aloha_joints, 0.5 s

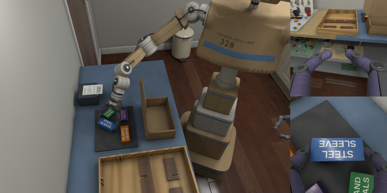R joints 42 42 -26 49 -38 -29 145, 590 -534 41, 63 -12 -77, -17 -99 2, 89, tips 0 -55 146, 0 50 147. L joints 13 52 -2 114 -55 1 149, 455 244 226, 59 -72 -38, -77 -64 0, 24, tips 0 20 146, 0 -20 146. Torso joints 609. Base. Camera 1154 -80 1041, -61 -25 -75, -38 92 0
[0.226, 0.903, -0.032, 1.992, -0.952, 0.020, 2.596, 0.19, 0.000, 0.020, 0.146, 0.000, -0.020, 0.146, 0.740, 0.728, -0.448, 0.850, -0.655, -0.502, 2.539, 0.71, 0.000, -0.055, 0.146, 0.000, 0.050, 0.147, 0.609, 0.000, 0.000, 0.000]

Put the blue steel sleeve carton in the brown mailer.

[0.232, 0.901, -0.036, 1.990, -0.954, 0.018, 2.597, 0.19, 0.000, 0.021, 0.146, 0.000, -0.020, 0.146, 0.222, 1.150, -0.177, 1.441, -0.890, -0.230, 2.814, 0.59, 0.000, -0.045, 0.147, 0.000, 0.035, 0.147, 0.609, 0.000, 0.000, 0.000]
